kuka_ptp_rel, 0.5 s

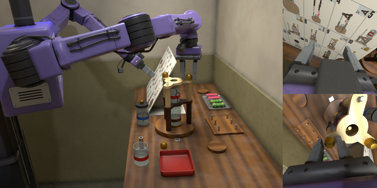R joints 101 6 75 51 75 104 136, 622 -40 239, 0 0 -100, -81 58 0, 36. L joints 137 54 22 124 28 43 -99, 556 270 187, 71 -4 -71, -5 -100 0, 80. Torso joints 756. Camera 173 -906 541, 25 90 -36, 95 -29 -7

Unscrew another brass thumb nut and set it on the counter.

R: PTP_REL {A1 0.61, A2 -0.39, A3 -1.47, A4 -0.45, A5 1.86, A6 -0.80, A7 -33.37}
R: GRIP(12.3)
